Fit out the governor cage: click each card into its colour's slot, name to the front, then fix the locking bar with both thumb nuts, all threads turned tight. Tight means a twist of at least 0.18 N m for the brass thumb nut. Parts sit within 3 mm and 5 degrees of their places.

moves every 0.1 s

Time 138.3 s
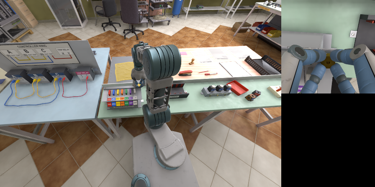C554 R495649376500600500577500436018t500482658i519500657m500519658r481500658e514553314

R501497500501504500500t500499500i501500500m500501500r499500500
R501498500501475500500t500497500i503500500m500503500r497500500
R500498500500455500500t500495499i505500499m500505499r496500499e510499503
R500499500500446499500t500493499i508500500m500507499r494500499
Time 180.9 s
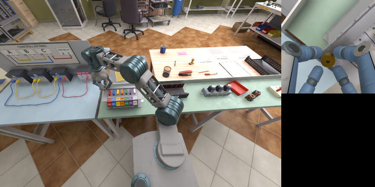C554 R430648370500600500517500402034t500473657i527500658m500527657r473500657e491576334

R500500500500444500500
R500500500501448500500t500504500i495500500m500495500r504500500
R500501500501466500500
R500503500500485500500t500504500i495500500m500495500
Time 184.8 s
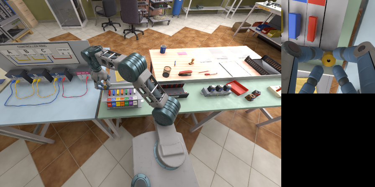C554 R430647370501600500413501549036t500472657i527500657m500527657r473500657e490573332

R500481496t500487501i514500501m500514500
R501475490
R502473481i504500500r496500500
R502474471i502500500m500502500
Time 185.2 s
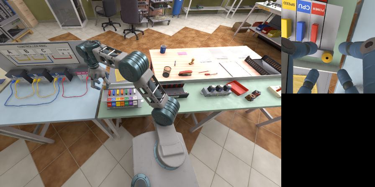C554 R430637364500600500413500549058t500461657i539500658m500538657r461500658e492569329

R503478466
R503483470
R502488479
R501494490
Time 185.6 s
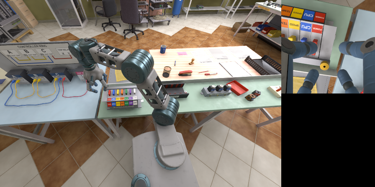C554 R431630353500600500413500549059t500461657i539500658m500539657r461500658e496564323

hold
R500500500
hold
hold
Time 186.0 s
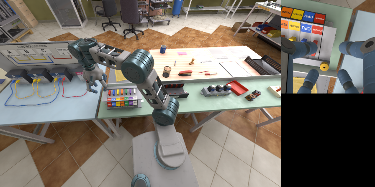C554 R431630353501600500413500549059t500461657i539500658m500539657r461500658e496563322

hold
hold
hold
hold
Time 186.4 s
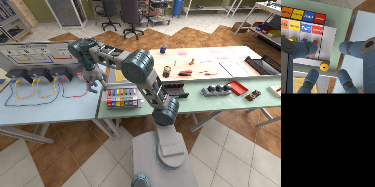C554 R431630353501600500413501549059t500461657i539500658m500539657r461500658e496563322

hold
hold
hold
hold
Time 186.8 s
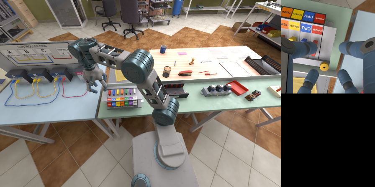C554 R431630353501600500413501549059t500461657i539500658m500539657r461500658e496563322

done
